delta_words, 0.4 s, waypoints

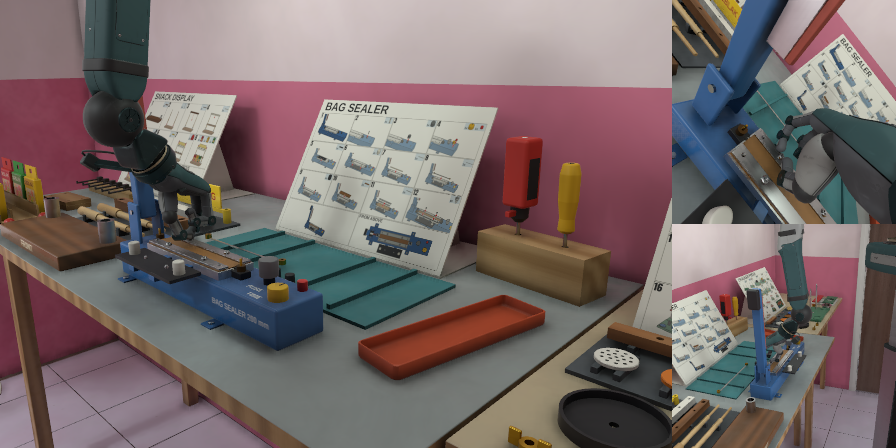R -231 268 888, 6 100 1, 56 -4 83, 0, tips 10 38 105, 26 54 107, 7 45 69. Base. Camera 1138, 0 26 96, 100 1 0

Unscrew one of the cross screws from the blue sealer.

R right 0 tipaway 0 open 4t508496500i493506500m500500499 B500500500
